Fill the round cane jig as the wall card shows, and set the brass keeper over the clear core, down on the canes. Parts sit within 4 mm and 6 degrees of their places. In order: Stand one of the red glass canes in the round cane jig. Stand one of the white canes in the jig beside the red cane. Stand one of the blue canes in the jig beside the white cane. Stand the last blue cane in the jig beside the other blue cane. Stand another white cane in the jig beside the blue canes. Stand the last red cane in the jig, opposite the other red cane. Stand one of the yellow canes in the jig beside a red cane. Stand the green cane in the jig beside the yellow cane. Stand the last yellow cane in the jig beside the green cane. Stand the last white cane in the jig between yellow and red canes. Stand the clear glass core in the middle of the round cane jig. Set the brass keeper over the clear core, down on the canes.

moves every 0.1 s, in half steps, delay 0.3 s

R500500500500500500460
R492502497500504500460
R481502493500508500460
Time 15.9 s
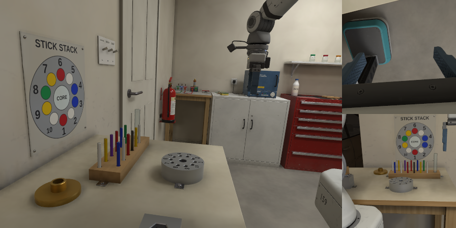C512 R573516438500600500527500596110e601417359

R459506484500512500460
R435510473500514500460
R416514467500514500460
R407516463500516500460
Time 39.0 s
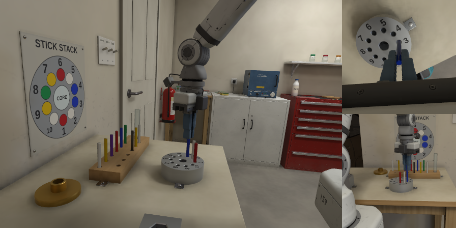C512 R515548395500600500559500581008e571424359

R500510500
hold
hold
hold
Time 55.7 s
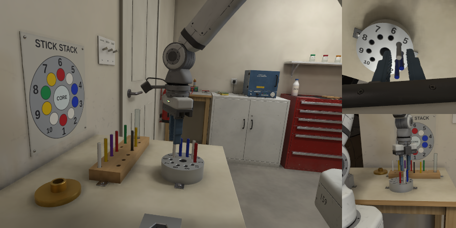C512 R505549393500600500466500594024e565428359

R396490525500484500500
R393496528500484500500
R390500530500484500500
R395506527500484500500
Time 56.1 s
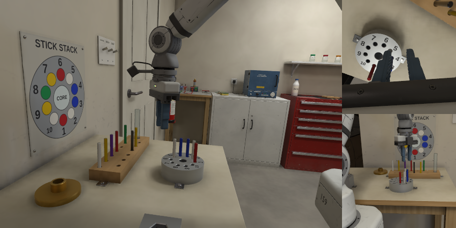C512 R493540396500600500458500591024e561430360

R407516523500484500500
R432532519499484502500
R463550510501484503500
R486554504501486503500
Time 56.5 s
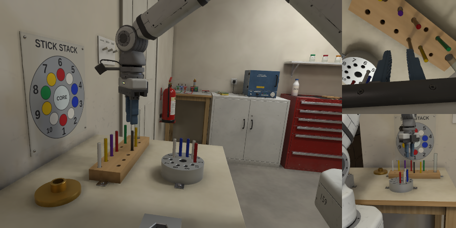C512 R470540402501600500447501585024e546443365

R498546499499490502500
R500532500
hold
R500502500
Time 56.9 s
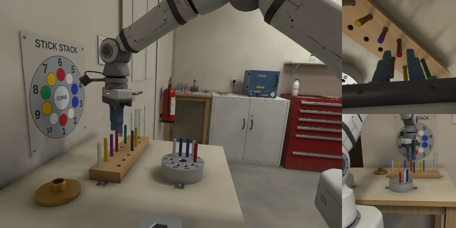C512 R460550405500600500438500578024e537454368

hold
hold
R502500501500500500476
hold
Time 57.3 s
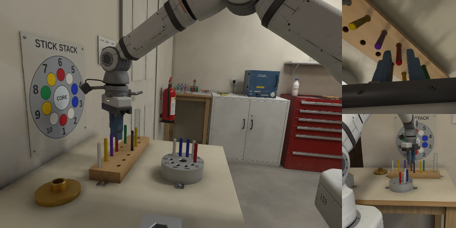C512 R460554405500600499436500577024e536455369

hold
hold
hold
hold
R500490500
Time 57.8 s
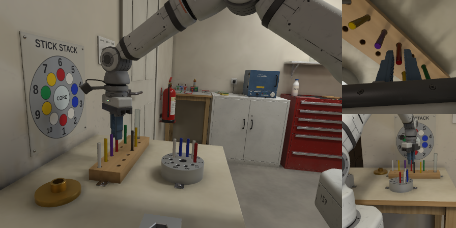C512 R460554405500600499436500577012e536455369

R500474500
R500450500
R500424500
R505412498
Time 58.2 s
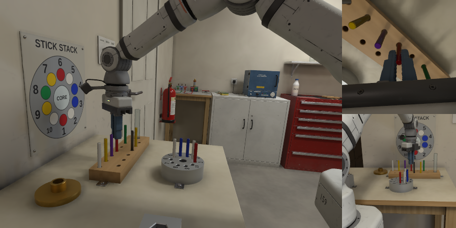C512 R460553405500600499436500577008e536455369

R510414495
R522426491
R537442485
R558460480
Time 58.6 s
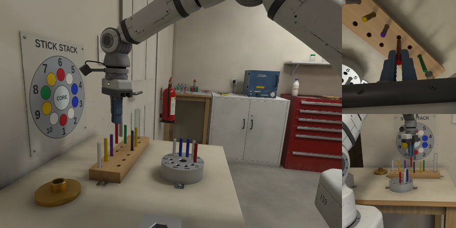C512 R460539405500600499436500577008e540450367

R575476473
R588488467
R596494461
R600498461
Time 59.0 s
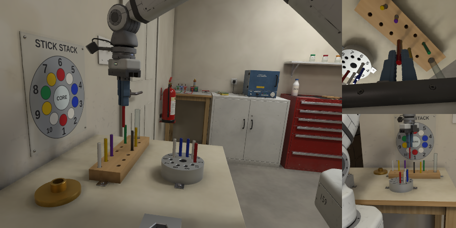C512 R468527402500600499436500577008e548440363

R600500463
R588512467
R566528474
R539548484
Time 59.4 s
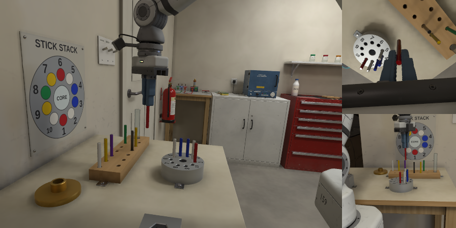C512 R487525394499600500436500577008e564427357

R517564493
R505566498
R500552500
R500532500
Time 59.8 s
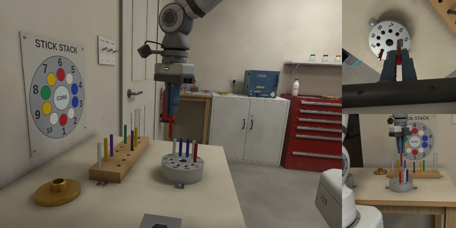C512 R502531388500600499436500577008e573422353

hold
R500502500
hold
hold
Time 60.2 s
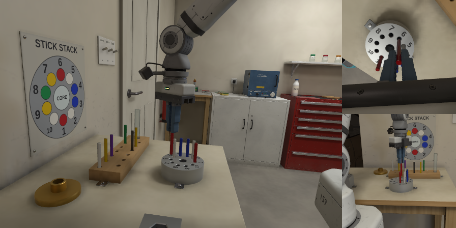C512 R503542388500600499436500577008e568425355

R500508500
R500518500
R500524500
R500524500
R500526500
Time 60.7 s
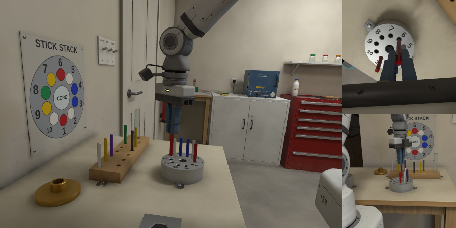C512 R503543388500600499436500577008e567425356

R500528500
R500528500
R500524500
R500518500
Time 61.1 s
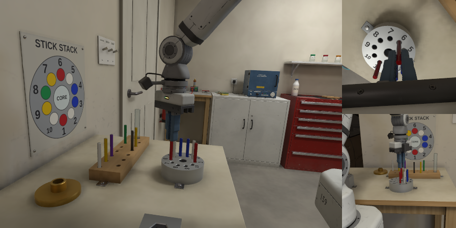C512 R503548388500600499436500577008e565427357

R500510500
hold
hold
hold
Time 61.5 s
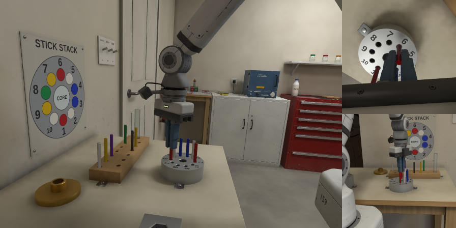C512 R503553388500600499436500577008e562429358

R500500500500500500516
hold
hold
hold
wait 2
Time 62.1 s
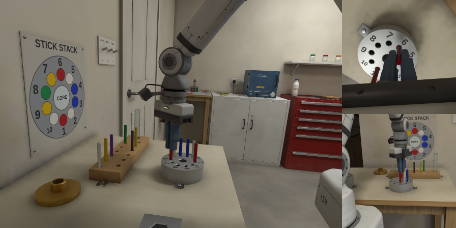C512 R503554388500600499436500577008e561429358

R500494500
R502482501
R499466502500502500500
R496452505502508501500
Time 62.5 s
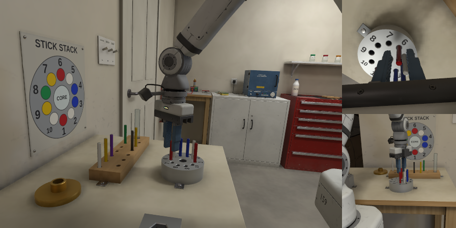C512 R503554388500600499436500577024e561429358

R484454516500516500500
R468464531500524500500
R453476545500530500500
R446486553500534500500
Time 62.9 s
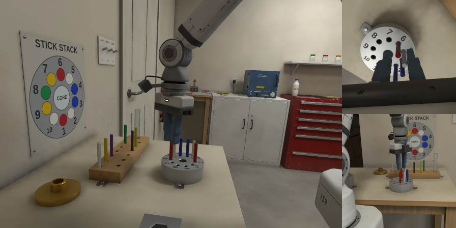C512 R502548389500600500438500579024e565427357

R442494558500534500500
R439498559500536500500
R440500557500536500500
R442502558500536500500
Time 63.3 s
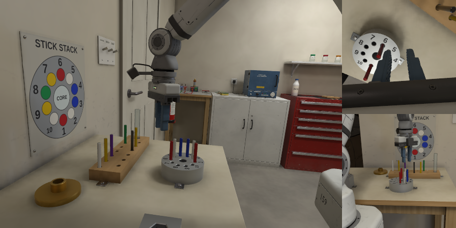C512 R494542397500600500456500590024e561430360

R445510555502536501500
R449520548502534501500
R463532534499532502500
R481542519499532502500
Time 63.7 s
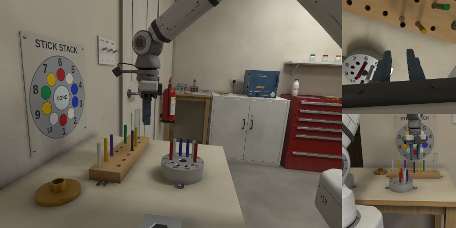C512 R481542410500600499481501598024e552439368

R495544507502526501500
R500538500502518501500
R500524500500510500500
R500510500
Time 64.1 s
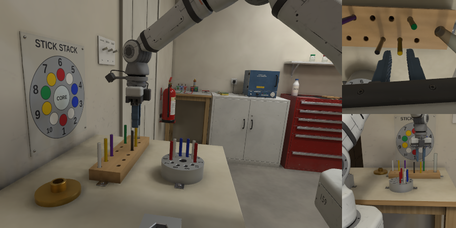C512 R473548417500600499505501600024e545449374

R500502500
hold
hold
R500500500500500500476
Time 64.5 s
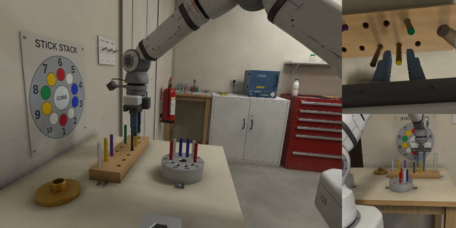C512 R473554418500600499514500599024e543451375

hold
hold
hold
hold
hold
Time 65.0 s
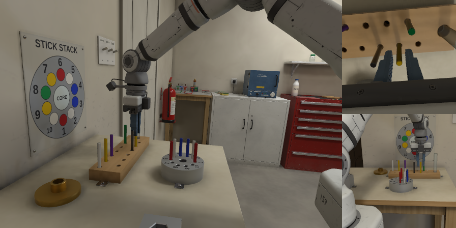C512 R473554418500600500514500599015e543451375

R502490501
R502474501
R500450500500502500500
R501426498500506500500
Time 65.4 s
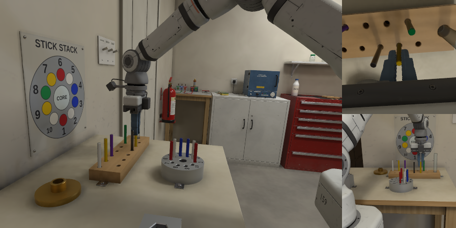C512 R473554418500600499514500599008e543451375

R503412497500512500500
R507414492500518500500
R516428484500524500500
R527442471500528500500
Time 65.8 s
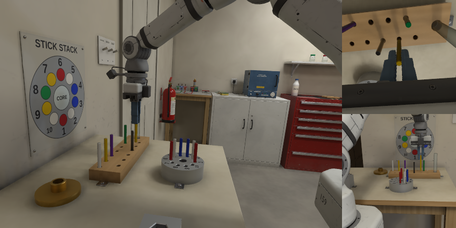C512 R473542417500600500517500599008e545447373

R541458455500530500500
R553476440500530500500
R562490431500530500500
R569494424498532499500
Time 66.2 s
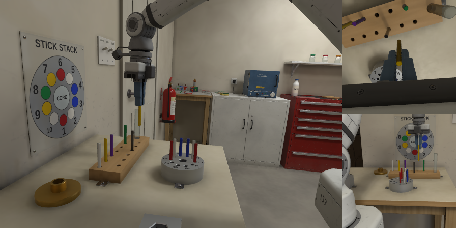C512 R477528413500600500535500594008e552440369

R574498422498532499500
R573502419498532499500
R563512429500530500500
R548528447500530500500
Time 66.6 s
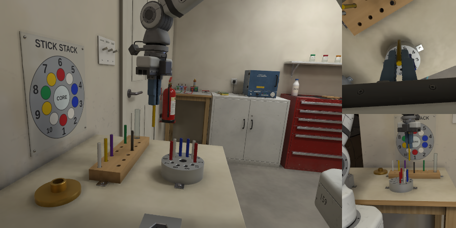C512 R490525398500600500555501583008e564428359

R530546468499528497500
R513562486498526499500
R503564497498524499500
R500552500500518500500
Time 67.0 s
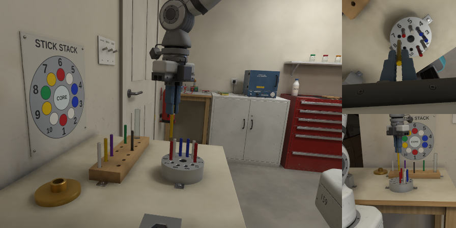C512 R503529384499600500573500569008e574421351

R500532500500512500500
R500514500
hold
hold
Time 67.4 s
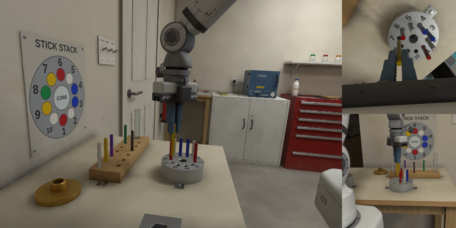C512 R503541383500600499582500557008e570424353

hold
R501508498
R501516498
R501522498
R500524500
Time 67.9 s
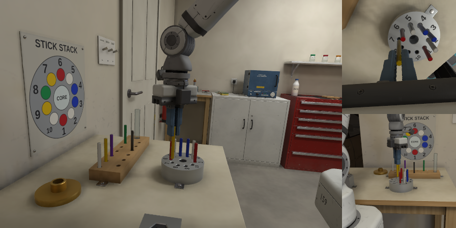C512 R503542383500600499583500555008e569424353

R500528500
R500530500
R500528500
R500524500
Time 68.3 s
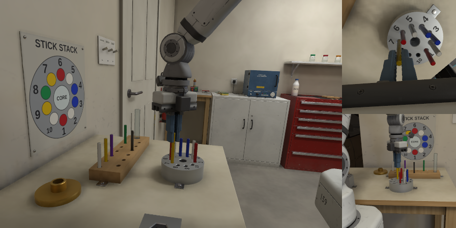C512 R503547383500600499583500556008e566426354

R500516500
R500510500
hold
hold
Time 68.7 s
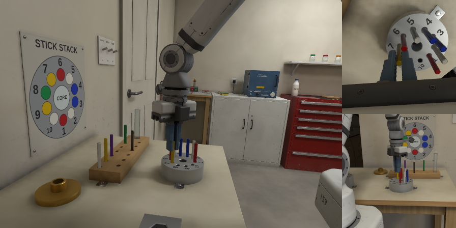C512 R503553383500600499583500555008e563428356

hold
R500500500500500500516
hold
hold
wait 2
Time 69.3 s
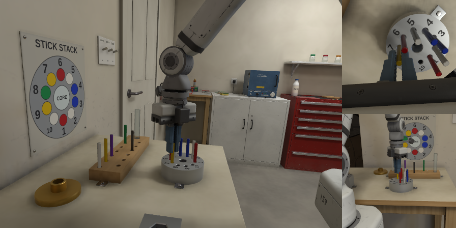C512 R503554383500600499583500555008e562428356

hold
R502490501
R502474501
R497458503500498500500
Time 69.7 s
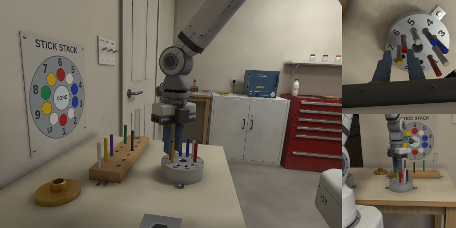C512 R503554383500600499583500555024e562428356

R490446509500494500500
R474448525500490500500
R455464544500486500500
R436480562500484500500
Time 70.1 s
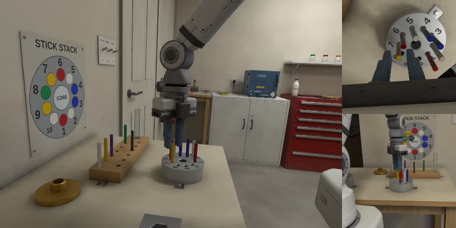C512 R503549383500600499583500556024e565427355

R426492574500484500500
R422498577502484501500
R420500578502484501500
R420500578502484501500
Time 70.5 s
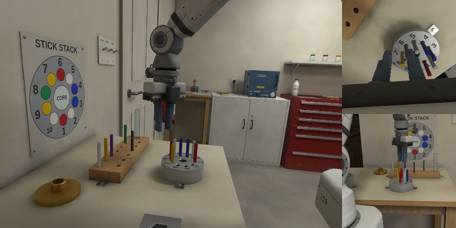C512 R494541392500600499577501564024e562429358

R420500578500484500500
R426506574499482502500
R433516566501482503500
R449530548502484501500
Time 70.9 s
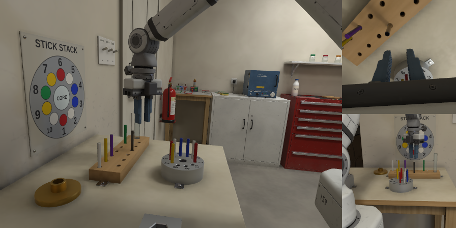C512 R478541409500600500569500572024e550440368

R472546526502486501500
R490552511501488503500
R499544504501490503500
R500530500500494500500
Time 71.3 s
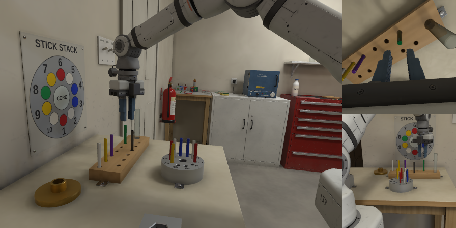C512 R464544422500600499559500581024e539456376

hold
hold
hold
hold
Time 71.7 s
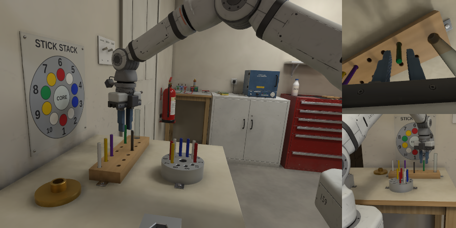C512 R463553424500600500553500585024e537461378

R500500500500500500476
hold
hold
hold
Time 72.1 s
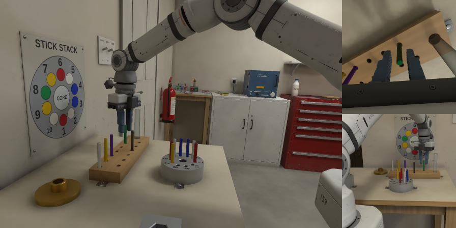C512 R463554424500600500553500585024e537461378

hold
hold
R500490500
R500474500
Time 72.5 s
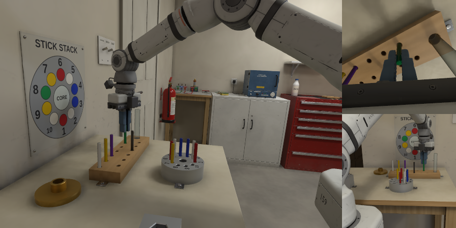C512 R463554424500600500553500585008e537461378

R500446500
R503420499
R505406498
R510410491
R519426481
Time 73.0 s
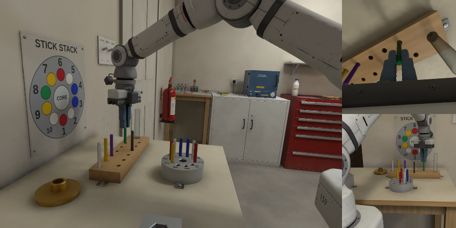C512 R463548424500600500553500585008e538459378

R532444469
R550464454
R564480438
R575492424
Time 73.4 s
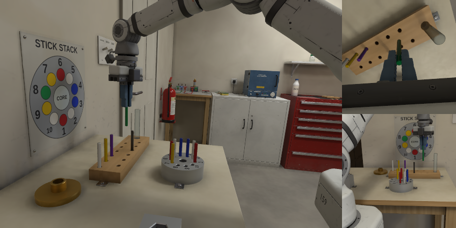C512 R465530422500600500553500585008e543451375

R581496420
R583496421
R583496421
R583500421
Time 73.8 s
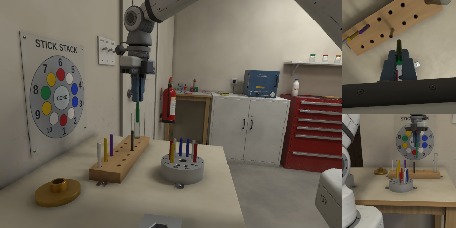C512 R477525409500600500553500585008e554437366

R581502420
R571512429
R557526446
R535546466
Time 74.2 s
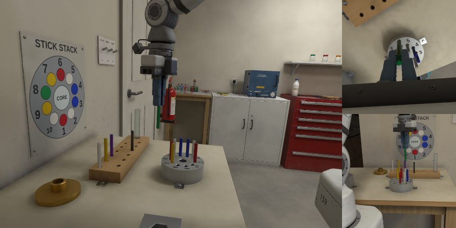C512 R494525392500600500553500585008e569424355

R516564484
R504568495
R500556500
R500536500
